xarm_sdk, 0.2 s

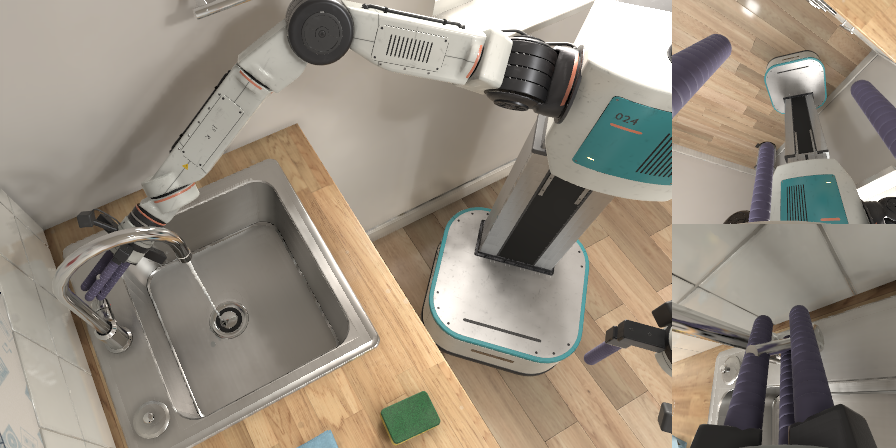R 617 -895 283, 81 -40 -43, -41 -91 8, 20. L 565 -20 532, 0 0 -100, 0 -100 0, 116. Camera 841 -357 1276, -44 -13 -89, -29 96 0
right.set_servo_cartesian([616.6, -895.1, 283.3, 169.7, -64.3, -14.7])
right.set_gripper_position(148)
left.set_servo_cartesian([565.4, -20.4, 532.3, -179.9, 0.1, 0.0])
left.set_gripper_position(850)

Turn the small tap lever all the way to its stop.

right.set_servo_cartesian([613.3, -891.0, 281.4, 163.0, -67.5, -8.6])
right.set_gripper_position(0)
left.set_servo_cartesian([565.7, -19.8, 532.1, -179.8, 0.1, 0.1])
